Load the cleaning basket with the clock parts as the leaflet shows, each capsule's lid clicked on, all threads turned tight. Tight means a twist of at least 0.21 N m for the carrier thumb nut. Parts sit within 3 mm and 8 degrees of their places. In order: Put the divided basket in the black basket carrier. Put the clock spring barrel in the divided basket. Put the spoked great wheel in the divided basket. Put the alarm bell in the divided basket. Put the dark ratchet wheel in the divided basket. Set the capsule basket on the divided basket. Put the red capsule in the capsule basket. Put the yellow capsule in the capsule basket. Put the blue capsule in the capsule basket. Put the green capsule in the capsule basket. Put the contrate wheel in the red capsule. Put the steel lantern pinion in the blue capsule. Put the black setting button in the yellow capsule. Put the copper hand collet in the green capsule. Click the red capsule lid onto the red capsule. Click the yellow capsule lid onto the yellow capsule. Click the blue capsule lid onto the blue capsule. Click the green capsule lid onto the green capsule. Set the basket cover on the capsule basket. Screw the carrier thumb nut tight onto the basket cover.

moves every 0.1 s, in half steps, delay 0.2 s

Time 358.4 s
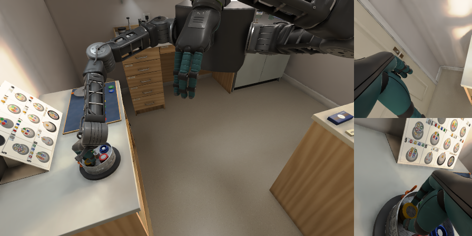C542 R404652356498600501409498541016t514525624i514569625m507545563r490543556e417575431 L506552343500600500540500592096t515512623i521394624m504394625r487393622e602535360

R503502503t501499500i500501500r500500501
R503500503t500497500i499503500
R500498502t500495500i500504500
R500482502t500493500i500506500m500499505r500499504
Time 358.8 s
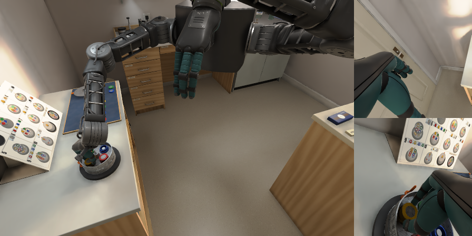C542 R404651356499600501409498541019t515524624i515571625m507545563r490543556e417575432 L506552343500600500540500592096t515512623i521394624m504394625r487393622e602535360

R499462502t500495500i500504500m500498507r500498506
R496442517t500498500m500498508r500498506e477464524
R494436541m499500506r500499505
R489456573
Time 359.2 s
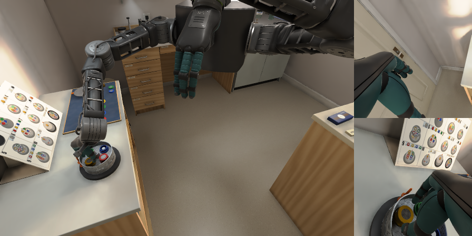C542 R405646357499600501409498541028t515517624i514576625m507544569r490541561e416573433 L506552343500600500540500592096t515512623i521394624m504394625r487393622e602535360

R486486594m500500502r500500502
R485506605
R484510607i500499500m500500501r500500501
R484512607e466492593
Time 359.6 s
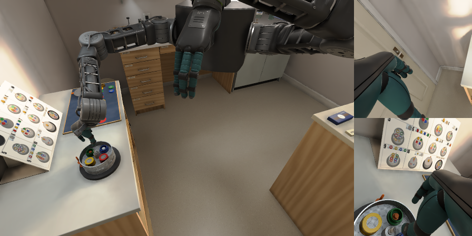C542 R402639373498600501409498541027t515517624i514577625m506543573r490540565e406567446 L506552343500600500540500592096t515512623i521394624m504394625r487393622e602535360

R484512607
R485512605500502498500
R485514607
R484512607
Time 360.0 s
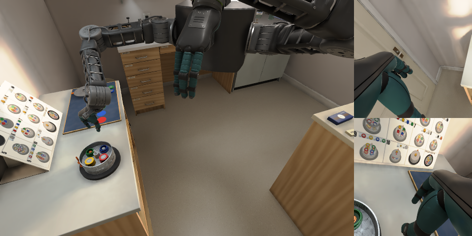C542 R398641396499600500409499541027t515517624i515576625m506543574r490540566e399566466 L506552343500600500540500592096t515512623i521394624m504394625r487393622e602535360

R483512605
R483512605
R485512605501502498500
R485512607
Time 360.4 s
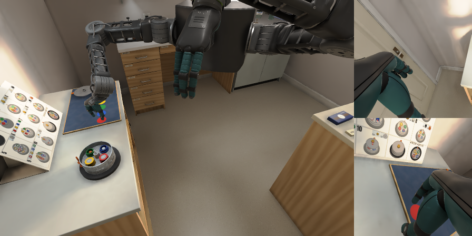C542 R395643419499600500409499541027t515517624i515576625m506543574r490540566e397567489 L506552343500600500540500592096t515512623i521394624m504394625r487393622e602535360

R484512607
R484514607500500500500
R485512605e554496608
R485512605e562498606
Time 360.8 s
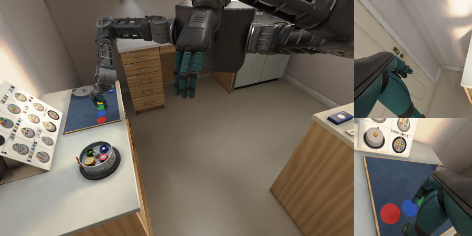C542 R391646441500600500409500542027t515517624i515576625m506543574r490540566e401567513 L506552343500600500540500592096t515512623i521394624m504394625r487393622e602535360

R485512605500502498500
R484512607
R484512607
R484512607
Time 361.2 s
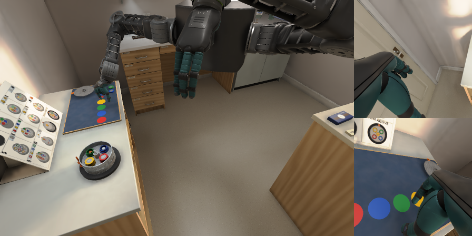C542 R388648464501600500410501543027t515517624i515576625m506543574r490540566e414566535 L506552343500600500540500592096t515512623i521394624m504394625r487393622e602535360

R485512607e585474567
R484510607
R483510605
R484512599
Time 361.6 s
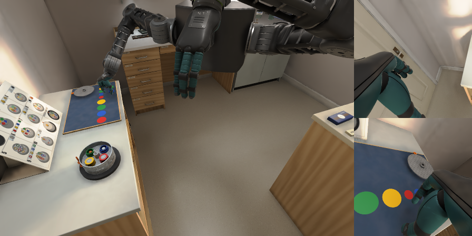C542 R384651486501600500410501543027t515517624i515576625m506543574r490540566e431560551 L506552343500600500540500592096t515512623i521394624m504394625r487393622e602535360

R485514590498502500500e540456513
R490520566e510448498
R494524543500500500500e489462488
R497518519e490486492
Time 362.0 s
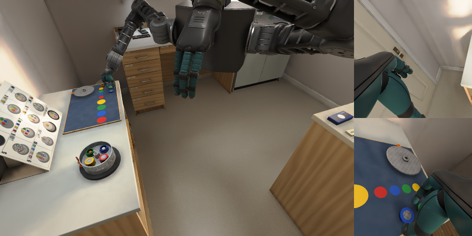C542 R381653507502600500410502544027t515517624i515576625m506543574r490540566e444553558 L506552343500600500540500592096t515512623i521394624m504394625r487393622e602535360

Re498496499
hold
hold
R497516495
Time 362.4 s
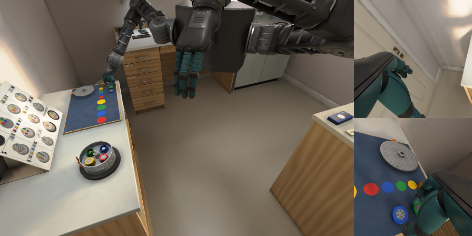C542 R381656510502600500410502543027t515517624i515576625m506543574r490540566e443548556 L506552343500600500540500592096t515512623i521394624m504394625r487393622e602535360

R493534489
R495536489
R499530494
R500518500
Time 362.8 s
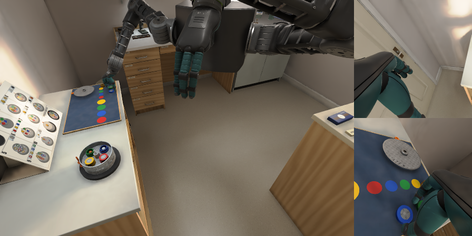C542 R380661509502600500410502543027t515517624i515576625m506543574r490540566e440550555 L506552343500600500540500592096t515512623i521394624m504394625r487393622e602535360

hold
Ri501502500
hold
Rt500505500i500497500
R504504499i500497501
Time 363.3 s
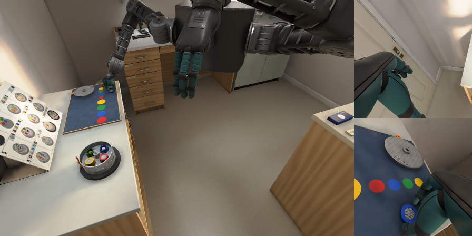C542 R379663509501600500410501543026t515517624i515574625m506543574r490540566e437552554 L506552343500600500540500592096t515512623i521394624m504394625r487393622e602535360

R504502499500500500500
Rt500504500i500496500
Rt500504500i500494500
hold
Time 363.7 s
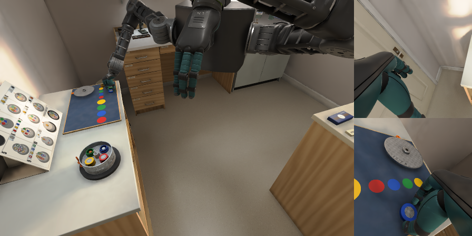C542 R379663509500600500410500543022t515522624i515574626m506543574r490540566e438552554 L506552343500600500540500592096t515512623i521394624m504394625r487393622e602535360

R504504499t500504500i500493500
Rt501500500i501496499
Rt500504499i501493498m500500498r500500498
Rm500500497r500500497
Ri501493499m500500497r500500497
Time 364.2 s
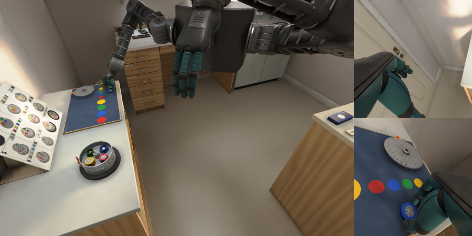C542 R379663509500600500410500543018t515525624i514573626m506543574r490540566e437552554 L506552343500600500540500592096t515512623i521394624m504394625r487393622e602535360

Rm500500497r500500497
Rm500500497
Rr500501498
R504500499
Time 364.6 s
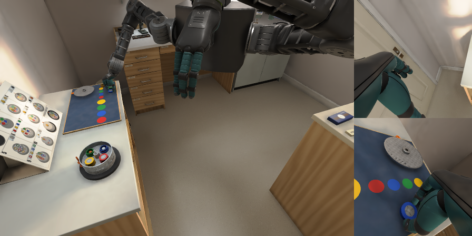C542 R379663509500600500410500543017t515525624i515572625m506543570r490540563e437552554 L506552343500600500540500592096t515512623i521394624m504394625r487393622e602535360

R504496499
R502492500
R500486500
R500482500
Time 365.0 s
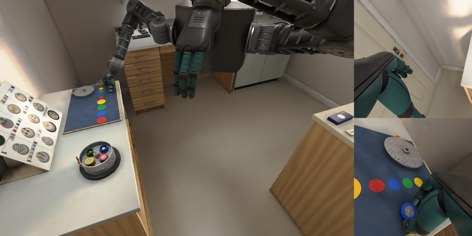C542 R380663509501600500410500543017t515525624i515571625m506543568r490541561e438552554 L506552343500600500540500592096t515512623i521394624m504394625r487393622e602535360

R500480500
R500486500
hold
hold
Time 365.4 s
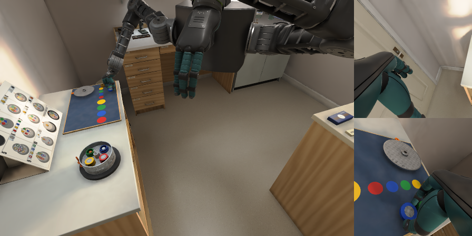C542 R380659509501600500410501543017t515524624i515571625m506543568r490541561e439550555 L506552343500600500540500592096t515512623i521394624m504394625r487393622e602535360

hold
R502484491t501505499i500496499
R505468478
R512466450
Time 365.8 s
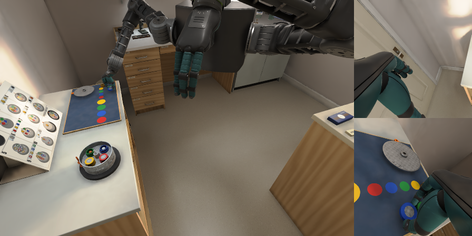C542 R380658509501600500410501543017t515524624i515571625m506543568r490541561e440550555 L506552343500600500540500592096t515512623i521394624m504394625r487393622e602535360

R520476423
R523486402499500502500
R524492397e438536466
R525492395e432542457
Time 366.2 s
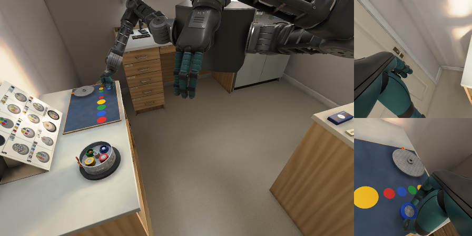C542 R383652497500600500410500543017t515525624i515571625m506543568r490541561e438549554 L506552343500600500540500592096t515512623i521394624m504394625r487393622e602535360

R525492395e427538448
R525492395498500500500e426534436
R525492395e428536427
R525492395498500500500
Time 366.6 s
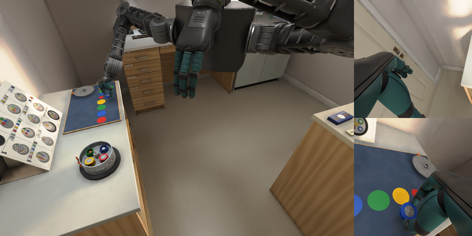C542 R388650474499600499410500543017t515525624i515571625m506543568r490541561e423557545 L506552343500600500540500592096t515512623i521394624m504394625r487393622e602535360

R525492395
R525492395498500500500
R525492395499500502500
R523492395
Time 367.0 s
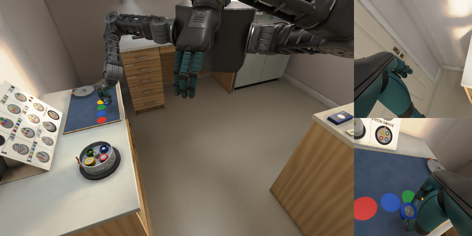C542 R394649452499600498410500544017t515525624i515571625m506543568r490541561e409564528 L506552343500600500540500592096t515512623i521394624m504394625r487393622e602535360

R525492395498500500500
R526492397
R526492397498500500500e481508391
R526492397499500502500e489504389
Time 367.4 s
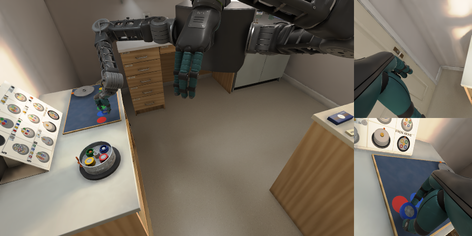C542 R399647430498600497410499544017t515525624i515571625m506543568r490541561e399569505 L506552343500600500540500592096t515512623i521394624m504394625r487393622e602535360

R525492395497498503500
R525492395
R526492397498500500500
R526492397
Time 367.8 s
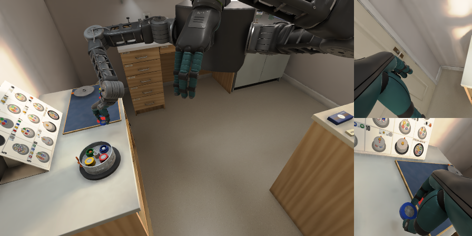C542 R405645407496600495410499543017t515525624i515571625m506543568r490541561e397570481 L506552343500600500540500592096t515512623i521394624m504394625r487393622e602535360

R526492397498500500500e525506403
R522496406e529502410
R519504419e529502425
R513518445499500502500
